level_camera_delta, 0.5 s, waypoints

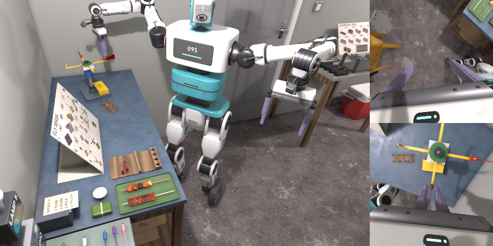R -477 609 1486, 3 100 4, -57 -1 82, 21. L 385 546 723, 0 100 0, -89 0 45, 128. Base. Camera 871, 3 60 80, 100 -5 0

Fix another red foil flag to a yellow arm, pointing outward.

R528492412499503500539 L500500500
